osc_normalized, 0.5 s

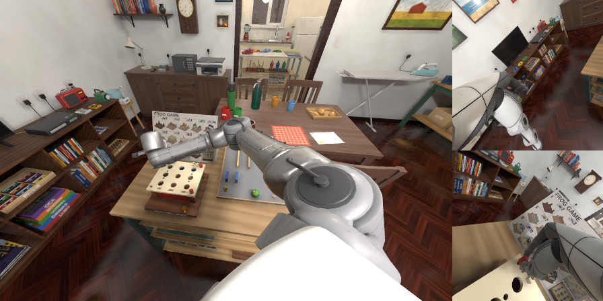R 764 -193 143, 1 -10 -99, 93 -35 5, 3, tips 16 36 133, 17 63 135, 7 48 71, -11 36 71. L 353 420 492, -1 0 -100, -97 -26 1, 104, tips 9 10 133, 25 -112 135, 6 -113 135, -11 -113 131. Base. Head -42 42. Camera 117 -54 719, 55 -50 -67, -67 -74 0

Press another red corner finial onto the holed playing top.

[-0.003, -0.004, -0.038, 0.000, 0.000, 0.000, 1.00, 0.000, 0.000, 0.000, 0.000, 0.000, 0.000, 0.000, 0.000, 0.000, 0.000, 0.000, 0.000, 0.000, 0.000, 0.000, 0.000, 0.000, 0.000, -1.00, 0.000, 0.000, 0.000, 0.000, 0.000, 0.000, 0.000, 0.000, 0.000, 0.000, 0.000, 0.000, 0.000, 0.000, 0.000, 0.000, 0.000]
